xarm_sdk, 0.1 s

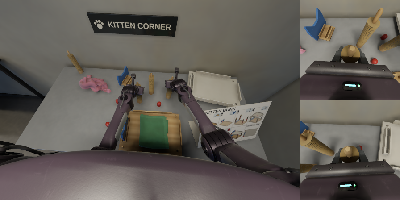R 713 -88 184, 70 12 -71, 17 -98 0, 43. L 647 139 178, 70 -9 -71, -13 -99 0, 43. Base. Camera 126 7 877, 52 5 -85, 10 -100 0
right.set_servo_cartesian([713.4, -88.3, 183.6, -179.9, -45.1, 10.0])
right.set_gripper_position(335)
left.set_servo_cartesian([646.9, 138.7, 177.9, -179.8, -44.9, -7.7])
left.set_gripper_position(334)
base.move(0.0, 0.0, 0.0)

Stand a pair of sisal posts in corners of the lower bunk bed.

right.set_servo_cartesian([711.9, -89.5, 205.5, -179.8, -45.0, 10.4])
right.set_gripper_position(258)
left.set_servo_cartesian([646.1, 139.6, 196.9, -180.5, -45.0, -7.7])
left.set_gripper_position(257)
